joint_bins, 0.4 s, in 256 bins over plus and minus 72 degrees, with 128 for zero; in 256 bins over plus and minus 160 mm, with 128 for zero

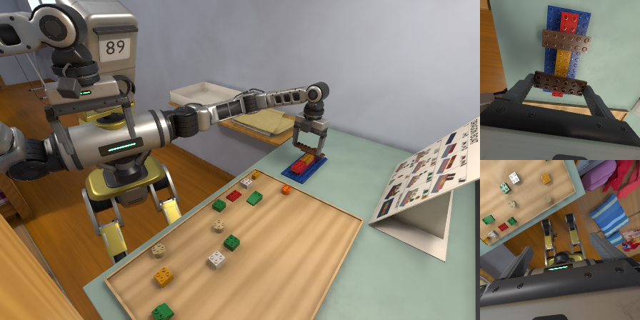R joints 158 20 -106 95 -27 98 -110, 270 -45 319, 0 0 -100, 0 -100 0, 110. L joints 90 96 -70 83 88 -111 -94, 293 602 108, 0 -1 -100, 98 17 0, 95. Torso joints 216. Base. Camera 793 -50 563, -69 47 -56, 56 83 1

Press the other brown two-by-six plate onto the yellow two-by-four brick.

128 128 128 128 128 128 128 255 126 129 127 122 126 132 127 196 128 128 128 128
